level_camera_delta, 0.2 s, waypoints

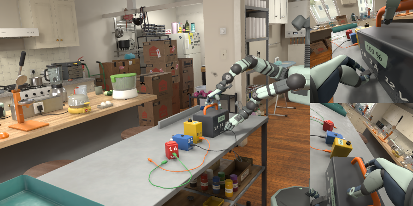R 323 411 1760, -4 98 -20, -100 -3 6, 43, tips 13 1 105, 13 78 105, 5 36 62, -9 34 55. L 392 537 1713, -45 78 43, 68 -1 73, 5, tips 14 -27 104, 13 -52 105, 5 -38 53, -8 -36 47. Base. Camera 573, -1 20 98, 100 7 0

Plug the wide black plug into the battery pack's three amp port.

R503521498500499496499t500501500i501497501m500502508r501500500 L497502500501500499495t501491497i501508497m500500500r500500500 B500500500
